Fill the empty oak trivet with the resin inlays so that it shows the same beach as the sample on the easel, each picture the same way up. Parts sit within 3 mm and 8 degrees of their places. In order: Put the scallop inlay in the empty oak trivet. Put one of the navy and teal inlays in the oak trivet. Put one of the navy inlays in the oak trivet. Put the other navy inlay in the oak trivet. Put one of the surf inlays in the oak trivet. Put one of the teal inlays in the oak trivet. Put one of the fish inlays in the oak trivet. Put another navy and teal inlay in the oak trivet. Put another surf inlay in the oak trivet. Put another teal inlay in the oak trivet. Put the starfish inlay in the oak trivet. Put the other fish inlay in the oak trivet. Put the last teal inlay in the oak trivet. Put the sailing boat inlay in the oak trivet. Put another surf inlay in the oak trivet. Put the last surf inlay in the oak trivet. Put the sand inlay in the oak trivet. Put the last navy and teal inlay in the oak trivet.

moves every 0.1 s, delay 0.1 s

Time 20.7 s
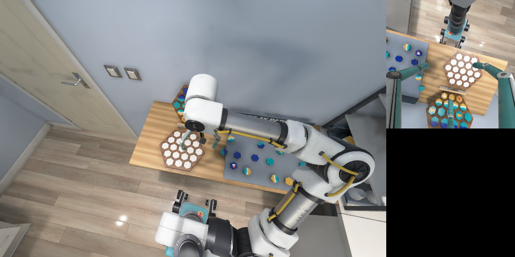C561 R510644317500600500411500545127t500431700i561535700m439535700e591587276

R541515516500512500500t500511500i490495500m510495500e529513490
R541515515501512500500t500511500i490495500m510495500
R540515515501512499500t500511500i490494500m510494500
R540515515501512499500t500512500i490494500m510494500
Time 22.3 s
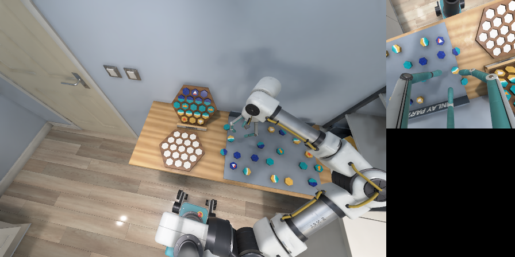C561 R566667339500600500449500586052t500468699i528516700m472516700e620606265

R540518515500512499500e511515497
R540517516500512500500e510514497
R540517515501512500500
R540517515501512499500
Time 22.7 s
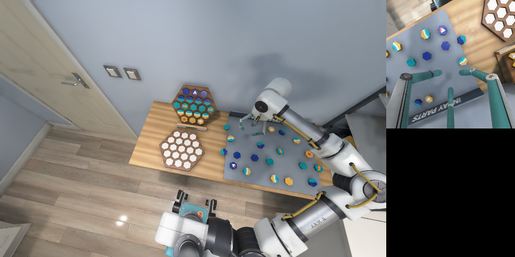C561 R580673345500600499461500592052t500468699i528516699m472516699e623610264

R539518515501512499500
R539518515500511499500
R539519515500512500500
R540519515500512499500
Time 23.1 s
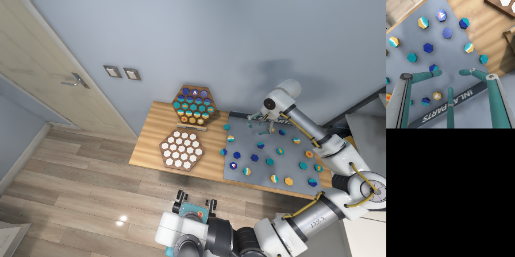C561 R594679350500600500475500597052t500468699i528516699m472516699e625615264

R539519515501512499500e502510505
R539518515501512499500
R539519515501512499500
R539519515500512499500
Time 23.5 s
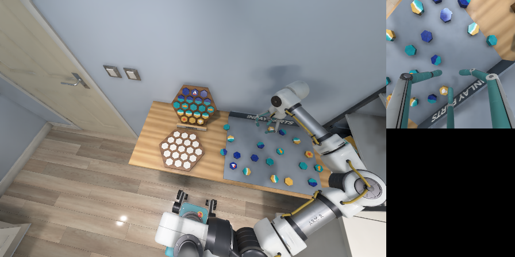C561 R609687356500600500490500600052t500468699i528516699m472516699e626619266

R539520515500512499500
R537519514500512500500
R534518513501512500500
R530516511501511499500
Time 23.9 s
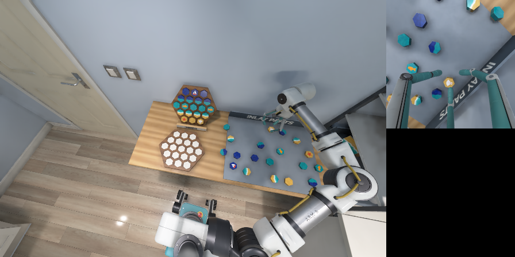C561 R623694362499600499504501600052t500468699i528516699m472516699e626624270

R523513509501509499500
R516509506501507499500
R509508503500505499500
R504507501e497504505
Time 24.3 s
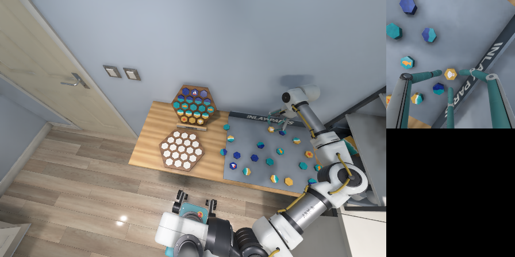C561 R630698365499600500514500599052t500468699i528516699m472516699e625626272

R500505500e497501503
R498503499
R498501499
hold
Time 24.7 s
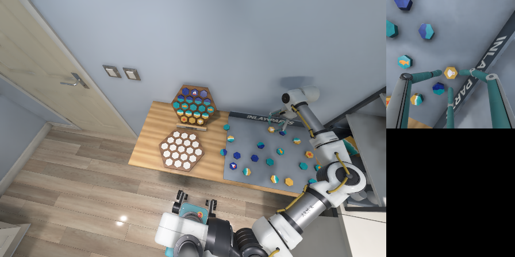C561 R631700365500600500516500599052t500468699i528516699m472516699e624626272

hold
hold
hold
hold
hold
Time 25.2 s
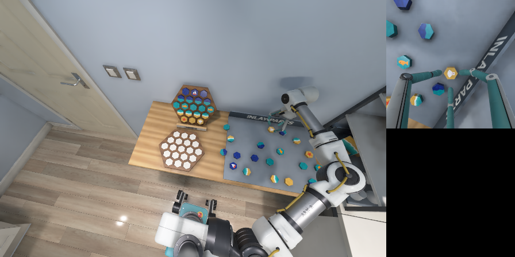C561 R631701365500600499516500599052t500468699i528516699m472516699e624626273

R498498499
R497497498
hold
R497497498
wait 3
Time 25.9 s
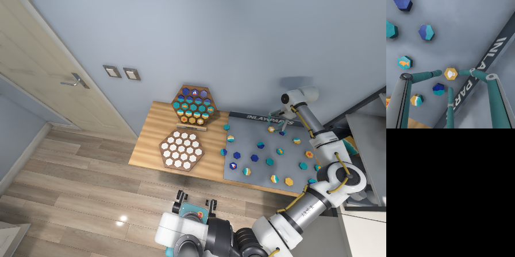C561 R631701365500600499516500599052t500468699i528516699m472516699e624626272

R499510499501500500500
R500521499
R500526499
R500522500t500503500i498499500m502499500
R498514499t500505500i496498500m504498500
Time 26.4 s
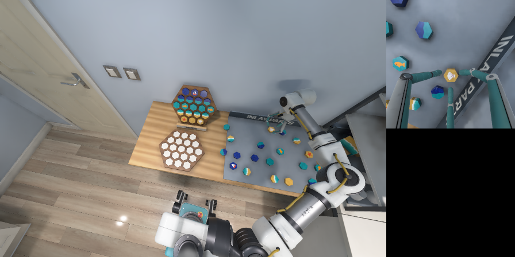C561 R631706365500600500516500599052t500468699i528516699m472516699e625629272

R498509499t500505500i496498500m504498500
Rt500505500i496498500m504498500
Rt500505500i496498500m504498500
Rt500505500i496498500m504498500
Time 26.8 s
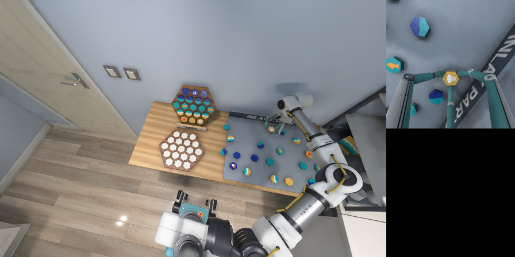C561 R631711365500600500516500599040t500475699i523513699m477513699e626631272

Rt500501500i496497500m500499500
Rt500503499i495497499m505497499
Rt500508498i490494497m510494497
R499496499m511494497
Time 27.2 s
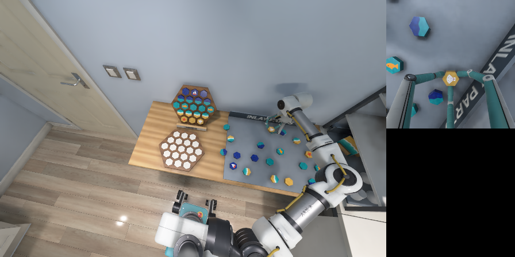C561 R631711365500600500516500599037t500476699i521513700m478513700e626631272

R499491499t500508498
R493482497500498500500
R483471493500494500500i490494497e499487494
R466466486500486500500m511494497e502483489
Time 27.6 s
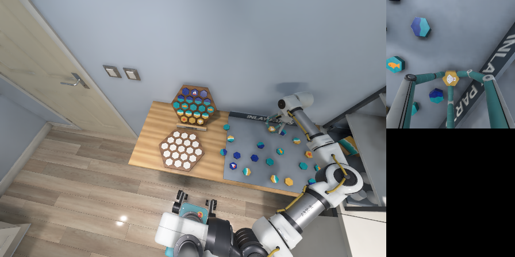C561 R631709365500600500516500599036t500477699i521513700m478513700e626630272

R448467478500475500500e505483484
R434475471500466500500i489493496m511493496e507487482
R427482469500461500500t500508497e506490484
R425487468499459500500t500510497i488493496m513492496e504494489
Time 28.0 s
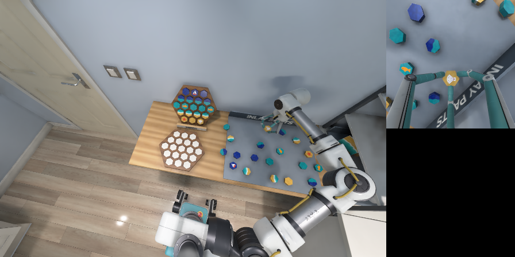C561 R614698358500600501486499599035t500477699i521512699m479512699e628623265

R423489467499458501500t500511497i487493496m514493496e501494494
R423493467499458501500i487492496e499496499
R423495467499459501500e496494503
R423497467499459500500m513492496e493494508
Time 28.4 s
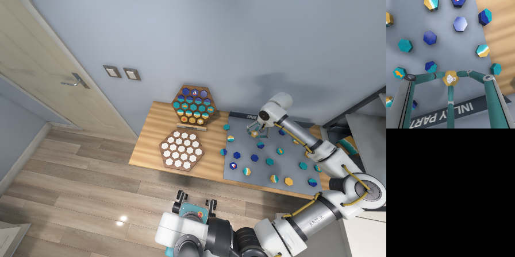C561 R588695347500600501441499581035t500477699i521512699m479513699e628621264

R423497467499459500500e490493512
R423499467499459500500e487493516
R423499468499459501500e484495521
R423501467499459501500e479494525
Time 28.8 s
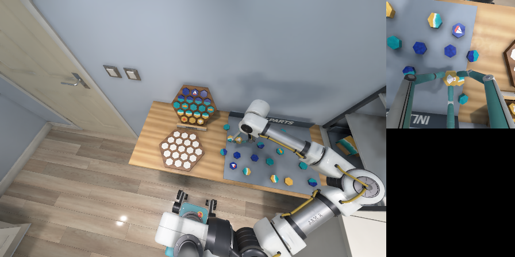C561 R563695336501600500410501544035t500477699i521512699m479512699e623618269

R423501467499459501500e476493527
R423503467499459501500
R423503467499459501500
R423504467499459500500
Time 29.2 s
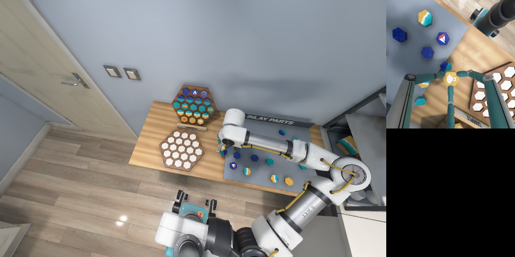C561 R537696325501600500400501498035t500477699i521512699m479512699e613615280

R423504468499459500500e455497538
R423505468499459501500e452498537
R424505468499459501500e447500536
R432505470499463501500e450504532
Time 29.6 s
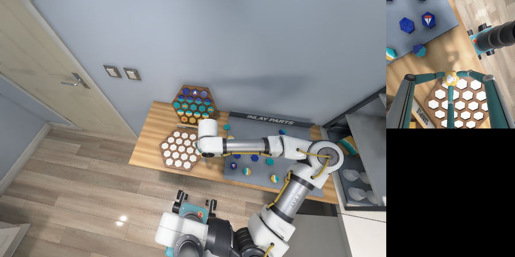C561 R515697315501600499410501457035t500477699i521512699m479512699e601613290

R444505475499469501500e456504525
R462505483499479501500e470504516
R480504491500488501500e486504508
R492504496e497506504
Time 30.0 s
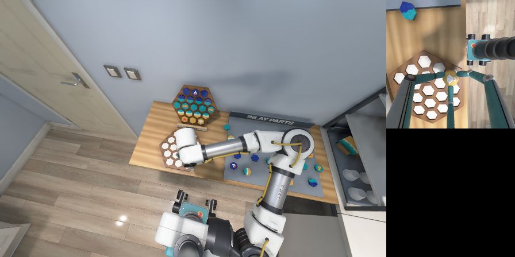C561 R496699307501600499433500426035t500477699i521512699m479512699e585614299

R499504499
R500504499
hold
R499502499
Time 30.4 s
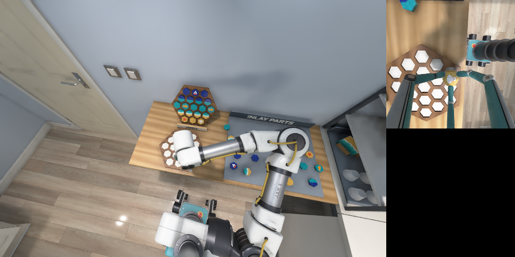C561 R494701306501600499436500423035t500477699i521512699m479512699e584615300

hold
hold
Rt500510498i486493496m513491496
hold
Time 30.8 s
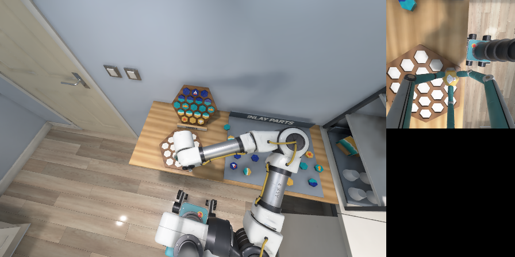C561 R494702306501600499436500423035t500477699i521512699m479512699e584615301

hold
hold
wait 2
R499500500i487492495m514493495
hold
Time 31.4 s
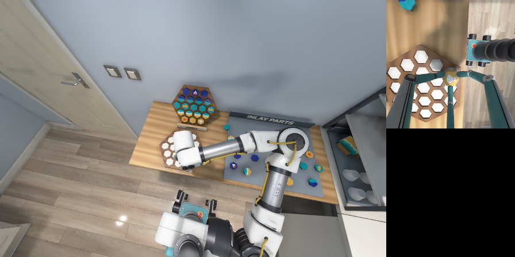C561 R494702306501600499436500423035t500477699i521513699m478512699e584615301

hold
hold
R499510499
R499520499501500500500
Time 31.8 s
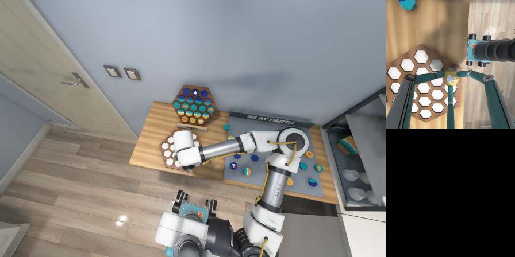C561 R494702306501600499436500423035t500477699i521512699m479512699e584616301

R499523499
R499518500
R498510499
R499506499t500507498i490494497m510494497
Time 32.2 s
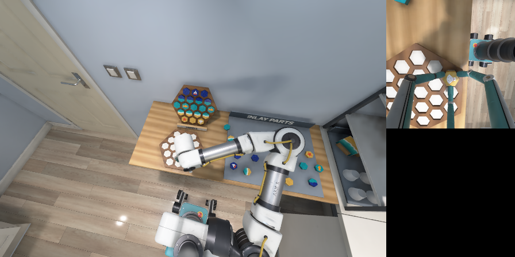C561 R494709306501600500436500423035t500477699i521512699m479512699e584620303

R499503499t500502499i497498499m503498499
Rt500499500i501500500m499500500
Rt500499500i501501500m499501500
Rt500498500i501501500m499501500
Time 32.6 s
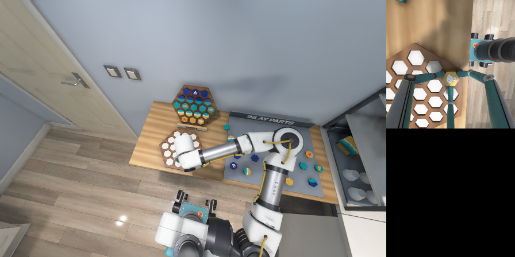C561 R494710306501600500436500423038t500475699i522513699m477513699e584620303

Rt500498500i502501500m498501500
Rt500498500i502501500m498501500
Rt500497500
hold
R498497499i501500500
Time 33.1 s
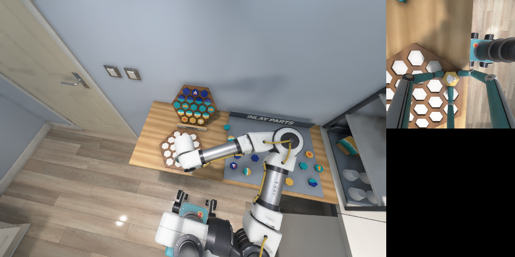C561 R494710306501600500436500423044t500471699i524514699m475514699e584620303

R498492499
R501482501500500499500
R506471503500501498500e506484491
R519466508500503496500t500497500i503502500m497502500e513481486
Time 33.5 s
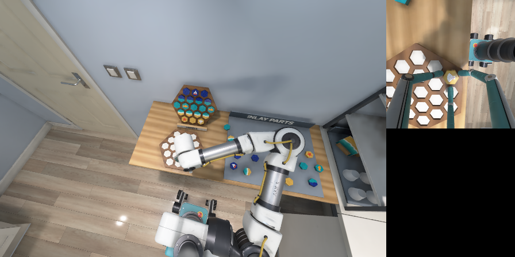C561 R495707306501600500436500423045t500471699i525514699m475514699e584619302

R535466514499507494500e521480481
R550474520499510491500
R560484523499511490500
R564495524500511489500
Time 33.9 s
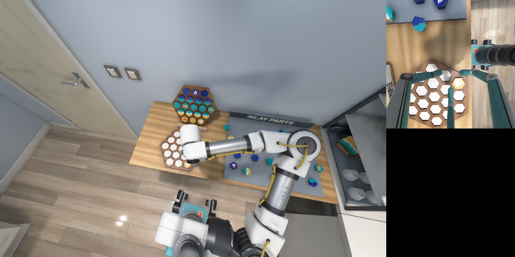C561 R510696313509600499429506430052t500468699i528516699m472516699e592612295

R565502525501511488500
R564506525501511488500e525503485
R562508525501511488500e522503486
R555509522501510489500e518504489
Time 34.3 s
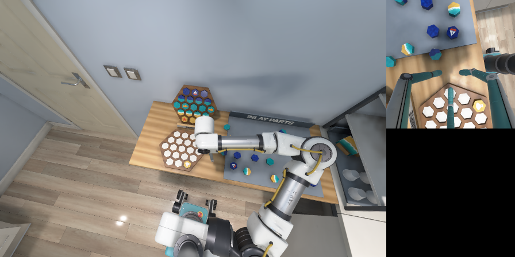C561 R530697320520598497423514438052t500468699i528516699m472516699e600613291

R543509517502508491500e512504493
R529508511502506493500e509505496
R515507505
R506506501
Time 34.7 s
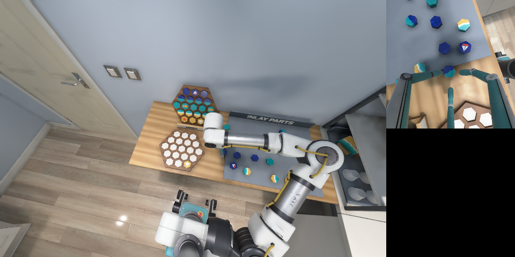C561 R546701326529596496419523446052t500468699i528516699m472516699e605615288

R502505500
hold
R499501499
hold
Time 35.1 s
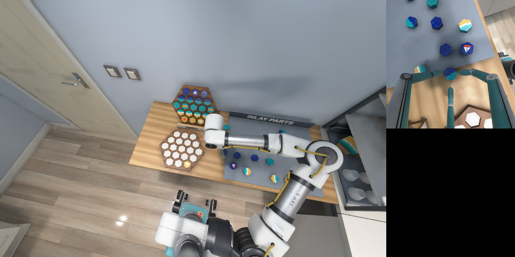C561 R547702326530595497419523446052t500468699i528516699m472516699e605616288

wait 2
R502510499500497501500
R505520499500495501500
R506525499500495501500
R505521499t500502500i498499500m502499500
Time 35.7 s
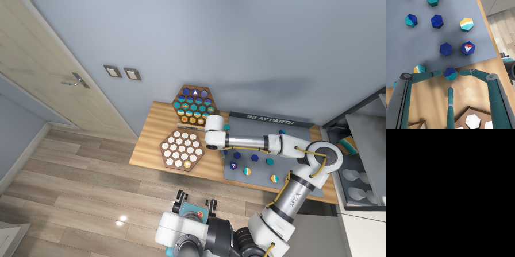C561 R548705326529596497420523444052t500468699i528516699m472516699e607617288

R503514499t500504500i496498500m504498500
R502509499t500504500
R501505499t500504500i496498500m504498500
Rt500504500i496498500m503498500
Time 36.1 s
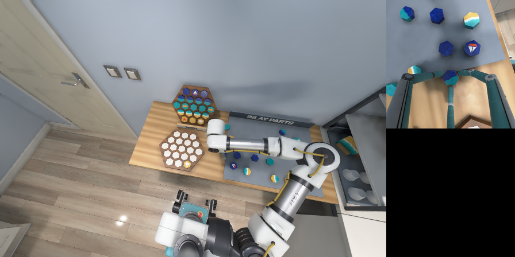C561 R549712326529596498422522442044t500472699i525514699m475515699e608621288

Rt500504500i496498500m503498500
Rt500504500i496498500m503498500
Rt500501500i499499500m501499500
Rt500505498i493496498m507496498
R497496500t500509497i488493496m512493496
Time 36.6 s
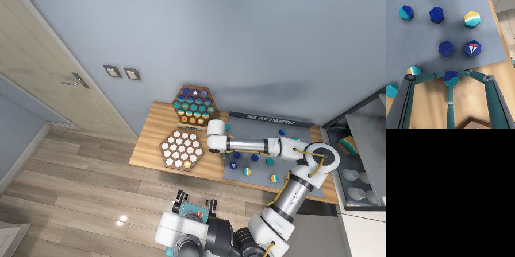C561 R549712326529596498421522442038t500475699i522513700m478513699e609622288

R496492500t500510497i486492496m514492496
R491483501500498501500i487492496e497490498
R484473502499495501500
R471466505497488503500
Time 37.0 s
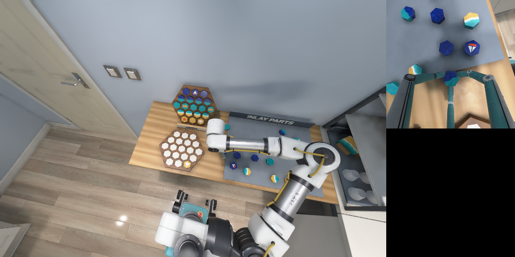C561 R548709327528596498422522441035t500477699i521512699m479512699e608621288

R456465509494478505500
R443470513492469507500
R434478516492464508500e464500524
R430486518493462509500
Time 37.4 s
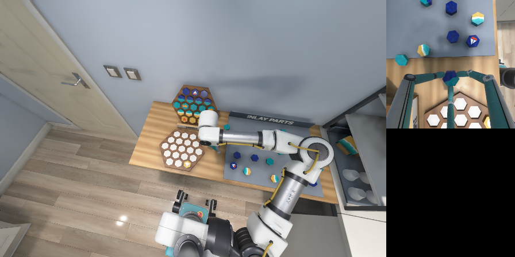C561 R533699330523597499439513422035t500477699i521512699m479512699e600617292

R429492519494462509500
R429497519494462509500
R430501519495462509500e455518526
R430504519497462509500
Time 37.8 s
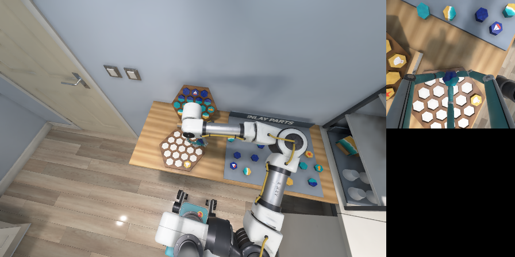C561 R506697337512599498483500401035t500477699i521512699m479512699e582621304

R431506518498462509500
R439507516499465508500
R451506513500471507500e469517512
R468506508500480505500
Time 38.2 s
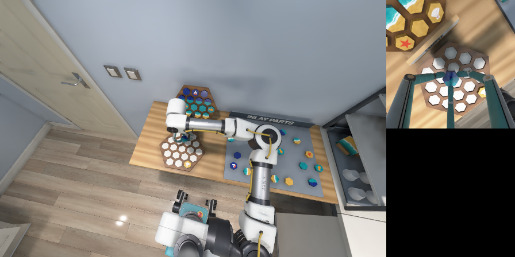C561 R487699342505600499521498402035t500477699i521512699m479512699e570626309

R483505504501489503500
R493505501
R498504499501499501500
R499504499
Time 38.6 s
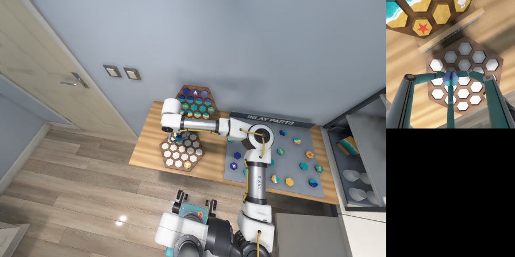C561 R481700344501600500534499406035t500477699i521512699m479512699e565629310

hold
R499502499
hold
R499500499
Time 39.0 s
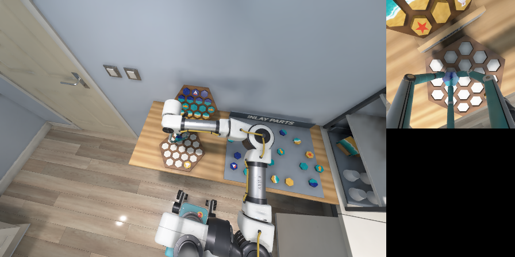C561 R481701343501600500534500406035t500477699i521512699m479512699e566630310

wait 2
R499511499499500501500
R500521499
R500524499
R500518499500500501500
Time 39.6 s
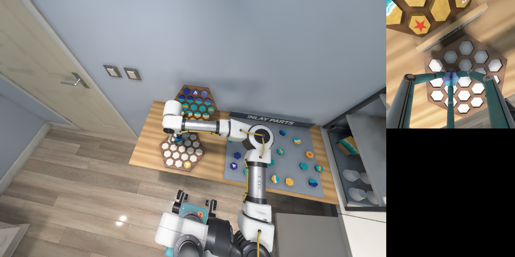C561 R481704344500600499534499406035t500477699i521512699m479512699e566632311

R498510499
R498505499t500507499i490495497m510495497
R499503500t500502499i496498499m503498499
Rt500499500i501500500m499500500
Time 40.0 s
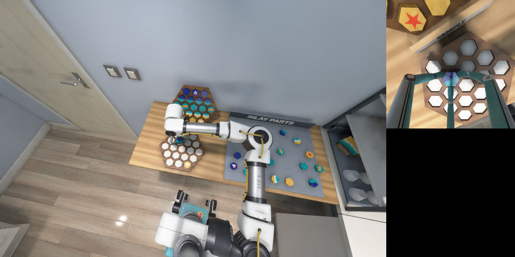C561 R481709344499600499534499406035t500477699i521512699m479512699e567635311

R499501499t500499500i501500500m499501500
Rt500498500i502501500m499501500
Rt500498500i503501500m498501500
Rm499501500
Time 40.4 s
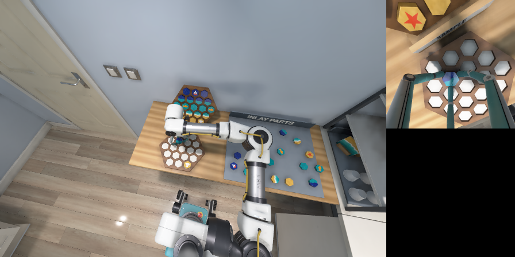C561 R481710344499600499534499406039t500474699i522513699m477513699e567635311

Ri503502501
Ri503502501
R499497499i504502501
R499491499
R504481498500501500500i504502501e503488497
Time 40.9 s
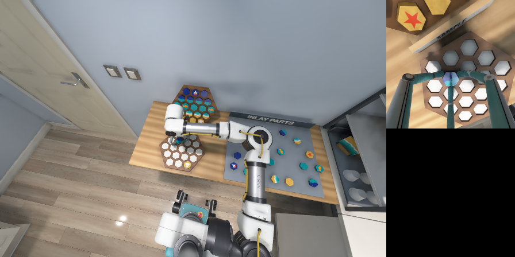C561 R481710343499600499534499406043t500473699i524514699m476514699e567635311

R512470496500503500500t500499500i500501500m499500500
R528464492500508500500t500495500i502501500m496502500
R547466487500514500500i502501500
R564473483500519499500t500497501e561483476
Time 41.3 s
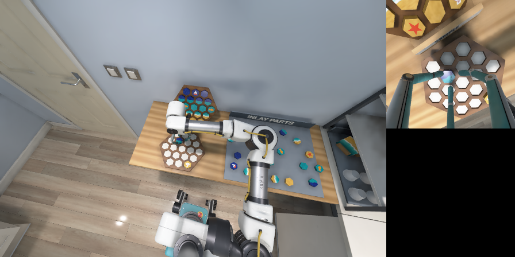C561 R485702343499600499531499405046t500471699i526515700m474515699e571631310

R574480479500522499500e567486470
R577488478499523499500e569490465
R577493477499523499500e568496462
R577498478499522499500e565501457
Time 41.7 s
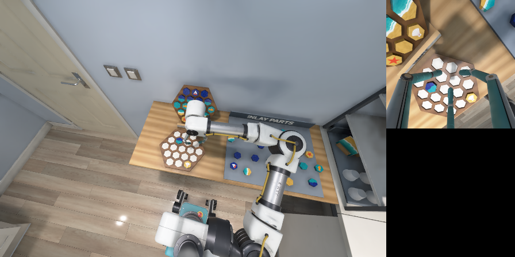C561 R508695337499600500507500400051t500468700i528516700m472516699e593626301

R576500478499522499500e562504453
R576502478499522499500e560507448
R576504478499523499500e556511447
R576506478500523499500e552512444
